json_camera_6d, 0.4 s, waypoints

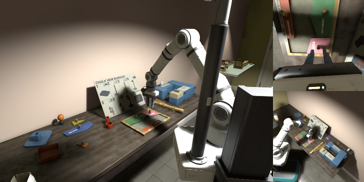R 101 107 1235, -1 93 36, -80 -22 56, 30. Base. Camera 618, 1 -93 -36
{"arm": {"position": [0.101, 0.107, 1.235], "rotation": [-0.603, 0.279, -0.747, -0.798, -0.222, 0.561], "gripper": 0.030}, "base": [0.000, 0.000, 0.000]}

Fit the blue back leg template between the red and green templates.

{"arm": {"position": [0.101, 0.093, 1.230], "rotation": [-0.542, 0.295, -0.787, -0.841, -0.201, 0.503], "gripper": 0.030}, "base": [0.000, 0.000, 0.000]}
